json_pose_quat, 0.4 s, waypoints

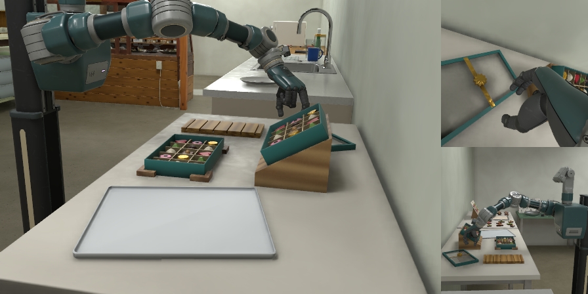R 690 40 85, 0 -1 -100, 85 -52 0, 48, tips 15 15 124, 24 78 125, 6 78 125, -10 40 66, -22 39 60. Base. Camera 714 -1213 352, -17 94 -29, 98 19 3
{"arm": {"position": [0.690, 0.040, 0.085], "rotation": [0.004, 0.872, 0.489, -0.002], "gripper": 0.048, "thumb": [0.015, 0.015, 0.124], "index": [0.024, 0.078, 0.125], "middle": [0.006, 0.078, 0.125], "ring": [-0.010, 0.040, 0.066], "little": [-0.022, 0.039, 0.060]}, "base": [0.000, 0.000, 0.000]}

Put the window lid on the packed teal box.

{"arm": {"position": [0.750, 0.081, 0.067], "rotation": [0.004, 0.785, 0.620, 0.002], "gripper": 0.047, "thumb": [0.015, 0.016, 0.124], "middle": [0.006, 0.077, 0.125], "little": [-0.021, 0.039, 0.060]}}
